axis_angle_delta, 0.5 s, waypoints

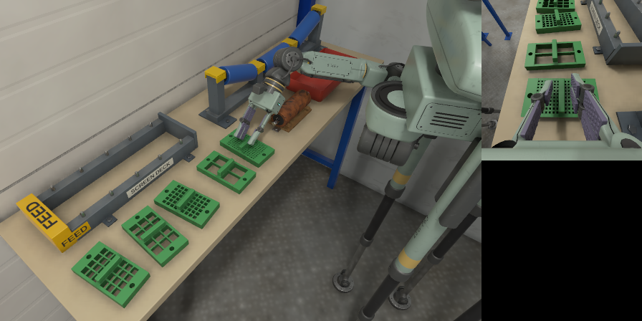R 574 -70 55, 30 67 -68, 91 -42 0, 32. Base. Camera 404 635 682, 18 -68 -71, -96 -26 1

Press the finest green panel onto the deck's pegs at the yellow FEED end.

position: 0.0 0.1 -0.7; rotation: -0.90 -0.42 0.05 0.5; gripper: 0.0
base: 0.0 0.0 0.0
